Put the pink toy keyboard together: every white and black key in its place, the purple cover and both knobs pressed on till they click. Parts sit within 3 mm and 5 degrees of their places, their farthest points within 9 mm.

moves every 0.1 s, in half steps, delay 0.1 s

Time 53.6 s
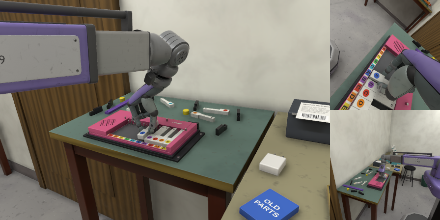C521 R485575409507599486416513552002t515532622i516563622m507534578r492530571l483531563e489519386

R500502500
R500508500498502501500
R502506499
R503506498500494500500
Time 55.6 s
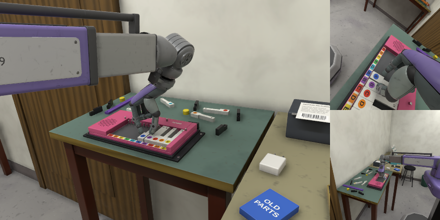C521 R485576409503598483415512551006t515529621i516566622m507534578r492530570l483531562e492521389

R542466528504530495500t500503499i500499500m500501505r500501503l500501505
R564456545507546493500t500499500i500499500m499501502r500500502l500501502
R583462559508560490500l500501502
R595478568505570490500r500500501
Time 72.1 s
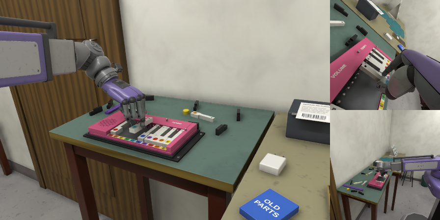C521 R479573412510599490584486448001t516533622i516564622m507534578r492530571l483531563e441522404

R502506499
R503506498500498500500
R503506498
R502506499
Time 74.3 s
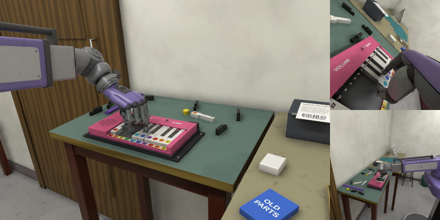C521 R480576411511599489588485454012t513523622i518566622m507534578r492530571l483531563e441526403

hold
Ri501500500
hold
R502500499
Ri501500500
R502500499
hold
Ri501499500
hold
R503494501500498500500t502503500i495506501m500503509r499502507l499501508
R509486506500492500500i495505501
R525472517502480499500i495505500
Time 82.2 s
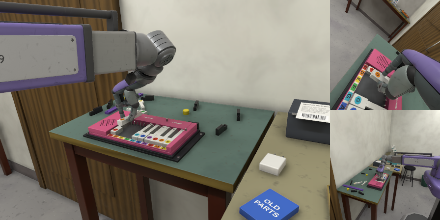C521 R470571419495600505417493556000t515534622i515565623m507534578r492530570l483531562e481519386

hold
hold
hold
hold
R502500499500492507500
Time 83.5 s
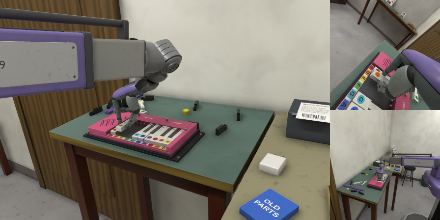C521 R469574419488599502411488544000t515534622i515565623m507534578r492530570l483531562e485524390

R492506503500520500500
R494504502
R497500499502506499500
hold
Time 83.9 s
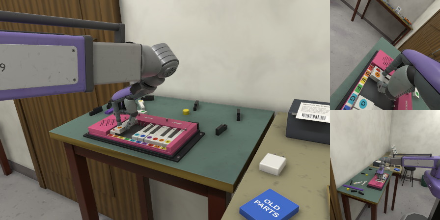C521 R468576419488599503416488552000t515534622i515565623m507534578r492530570l483531562e483525388

hold
hold
Rt499496500i500501500
hold
Rt499495501
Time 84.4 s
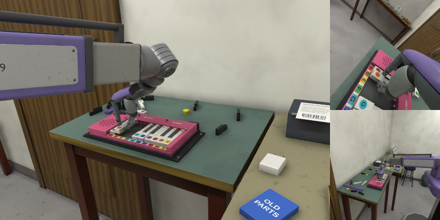C521 R468576419489599503416488553001t515533622i515565623m507534578r492530570l483531562e483525387

Rt499495500i500501500
Ri501501500
Rt499497500
Rt499496500i501501500
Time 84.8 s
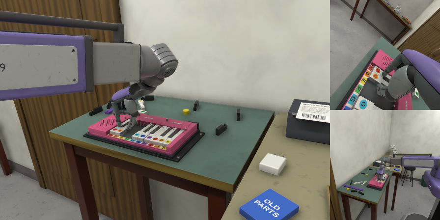C521 R468576419489599503416488553008t514527622i516566623m507534578r492530570l483531562e483525387

Rt499496500i501501500
hold
Ri501501500
Ri501501500
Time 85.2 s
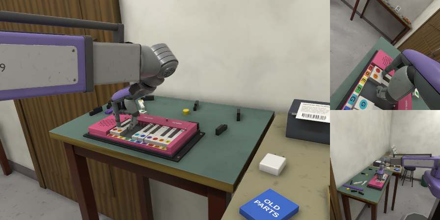C521 R468576419489599503416488553012t513523622i517567623m507534578r492530570l483531562e483525387

hold
Ri501501500
R501494502500504500500t502503500i497501500m499503509r499501508l499501508
R502484506500508500500t502507499i498497499m500502507r499501505l500501506
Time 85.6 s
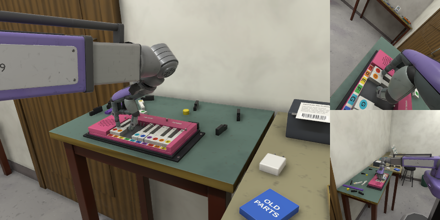C521 R468576419489599503416488553013t513523622i518568623m507534578r492530570l483531562e483525387

R503468519501524502500t502502500i498501500m500502508r500501506l500501507
R505448537501544502500t501501500i499501500m500501503r500501502l500501502
R506448553502562499500l500501502
R507464564502574499500
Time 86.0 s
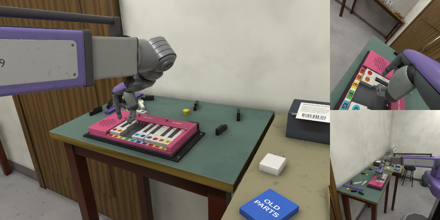C521 R469570423489599505426488566011t515526622i516568623m507536586r491531578l482532569e481520386

R508482568503578498500l500500501
R509492570503580498500
R509498570503582498500
R509500570503582498500
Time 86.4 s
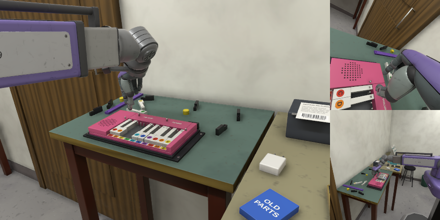C521 R471565437494599510469488594011t515526622i515569623m506536587r491532578l482532570e471516387

R509508570502582496500
R509522570501580494500
R509536570501578494500
R507546567502574496500
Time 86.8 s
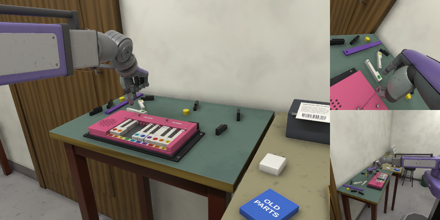C521 R473568452501599511524489596011t515526622i515569623m506536587r491532578l482532570e457518396

R504542552504558495500
R504528533502536496500
R502514515501518497500
hold
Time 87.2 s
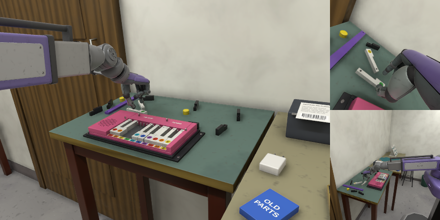C521 R474576463508599511560487579011t515526622i515569623m506536587r491532578l482532570e448525410

hold
hold
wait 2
R503500498
hold
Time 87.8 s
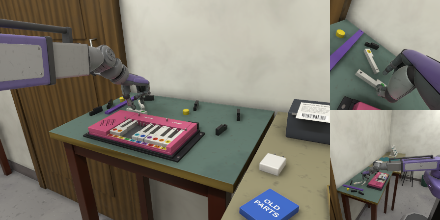C521 R474576463509599511562486577011t515526622i515569623m506536587r491532578l482532570e447526411

R502498496
hold
R501498497
hold
R502506499
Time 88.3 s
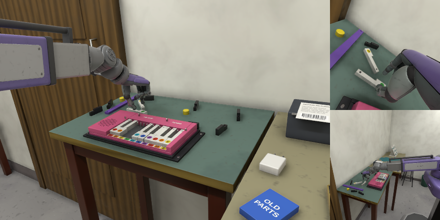C521 R474577463509599510562486577011t515526622i515569623m506536587r491532578l482532570e447526411

R502520499500502500500
R501528497
R501528497
R501518497
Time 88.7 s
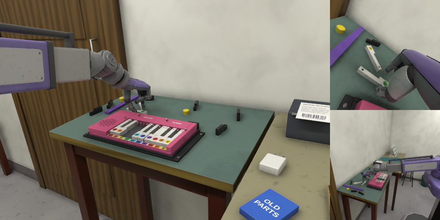C521 R475581463509599510563487577011t515526622i515569623m506536587r491532578l482532570e447529411

hold
hold
Rt500501500i500498500
Rt500504500i501495499
R502500499502500499500
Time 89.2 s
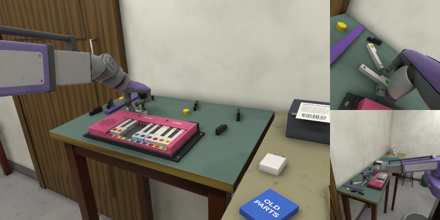C521 R475583463509599510563487577010t515527622i515568623m506536587r491532578l482532570e447531411

Rt500504500
Rt500504500i499500500
Ri500497500
Rt499504500
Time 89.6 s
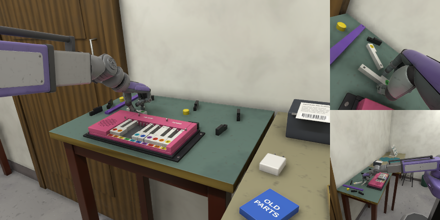C521 R475583463509599511563486577004t515531622i515565622m506536587r491532578l482532570e447531411

Rt500502499i500502500m500500499r500499499l501500500
Rt500504499i500502500m500498496r500499496l501500497
Rt500506499i500498500l502499496
Rt500505499m500498496r500499496
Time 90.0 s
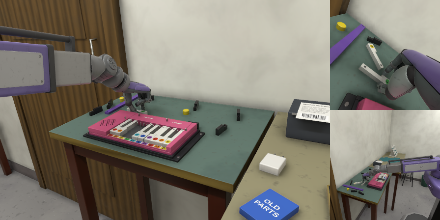C521 R475583463509599511563486577002t515533621i515566622m506535585r491531577l482532568e447531411

Rt500503499i500495499m500498496r500499496l501500497
Rm500499496r500499496
Rt501504499i501495499r500499496l501500498
R499492498m500500497r500500496
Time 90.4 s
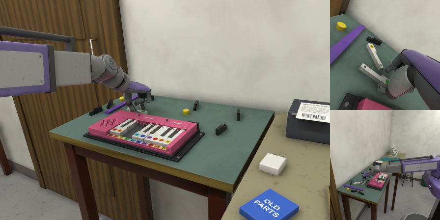C521 R475583463509599511563486577000t515534621i515565622m506534580r492530573l483531564e447531411

R499484498
R500464493500506500500
R502442480500516500500
R500432460500532500500
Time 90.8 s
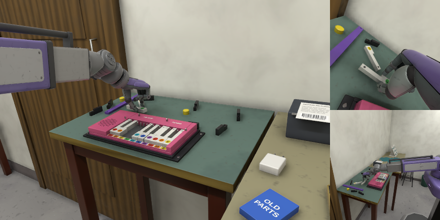C521 R475578462509599511565486575000t515534622i516565622m506534578r492530571l483531563e446529411

R498438437500552500500
R499456420500568500500
R500478410500576500500
R501492409499578498500
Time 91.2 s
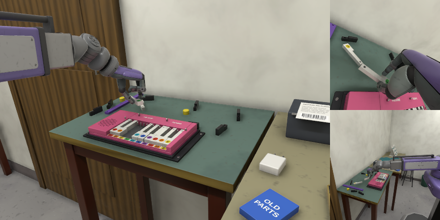C521 R475567449512599507588486545000t515534622i516565622m506534578r492530571l483531563e439519406

R500498407497580499500
R500500407497580499500
R500502407498580501500
R500510410498576501500
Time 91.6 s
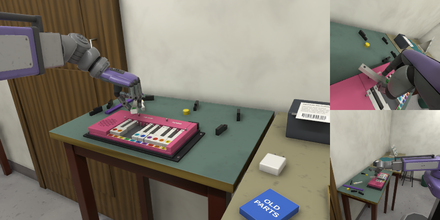C521 R475567431514599500599486493000t515534622i516565622m506534578r492530571l483531563e434518405

R500522415498572501500
R500526433497556499500
R502522458496536500500
R502516480497518502500
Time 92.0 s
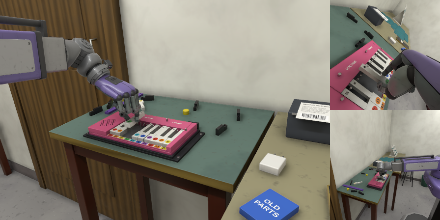C521 R475571415513599494586486451000t515534622i516565622m506534578r492530571l483531563e435521405

R500508493498508501500
hold
hold
R502502499498498504500
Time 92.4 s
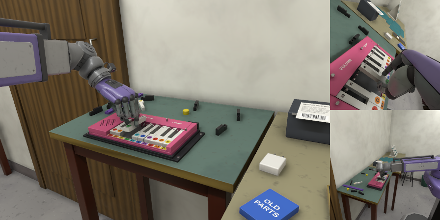C521 R475573414512599492583486447000t515534622i516565622m506534578r492530571l483531563e436523406

R504506500495498508500
R504508500
R504508500
R503508498
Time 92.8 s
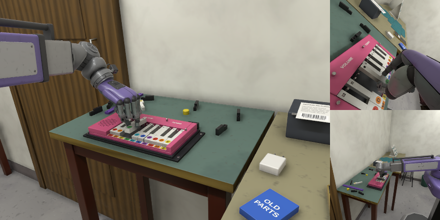C521 R475574414509599490584488448000t515534622i516565622m506534578r492530571l483531563e438523407

R503508498
R502506496500494500500
R502504496500490500500
R502500496
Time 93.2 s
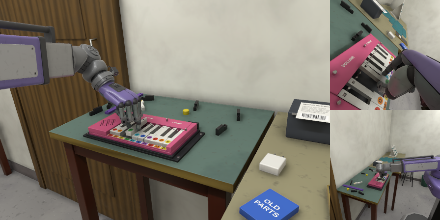C521 R476576414509599490586487450000t515534622i516565622m506534578r492530571l483531563e438525406

hold
hold
hold
Rt500496500i500501500
hold
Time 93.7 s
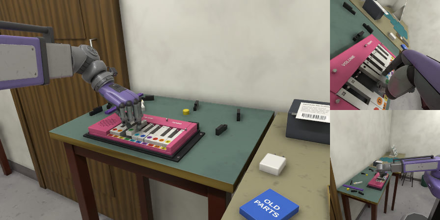C521 R476576414509599490587487451000t516534622i516565622m506534578r492530571l483531563e438525405

Rt500495501
Rt499495501
Rt499496500i501501500
Rt499497500
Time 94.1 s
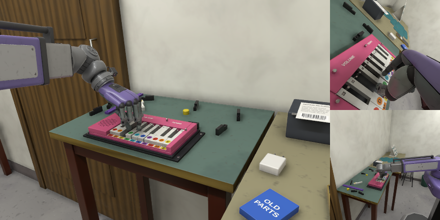C521 R476576414509599490586487451006t515529623i516565622m506534578r492530571l483531563e438525405

Rt499497500i501501500
Rt499497500i501502500
Rt499497500
Ri501501500
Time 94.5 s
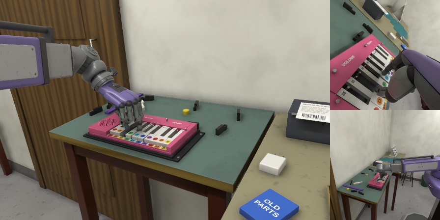C521 R476576414509599490586487451011t514524622i517567622m506534578r492530571l483531563e438525405

Ri501499500
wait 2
R501490509501496502500t501503500i496505501m500503509r499501507l499502508
R501478523501490502500i496503501
R502462558502480503500t501504499i497504500
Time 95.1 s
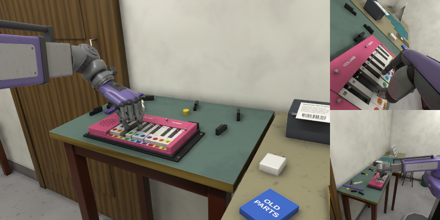C521 R476575415509599491587488453013t514524622i517569623m506535582r491530574l482531566e438524405

R500454593504470502500t501501500i500499500l500501502
R500466619505462504500i500499500l501500501
R499484633506458506500
R500496638504456507500
